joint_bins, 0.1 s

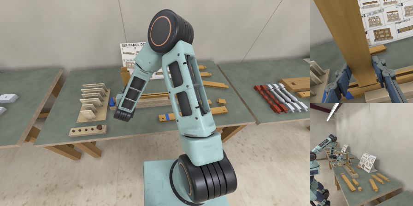R joints -9 49 39 130 42 -76 151, 539 256 169, 90 4 -42, 4 -100 -1, 47. Torso joints 359. Base. Camera -5 129 728, 61 -5 -79, -8 -100 0

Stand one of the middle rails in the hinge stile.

128 129 127 128 127 127 129 66 128 128 128 128
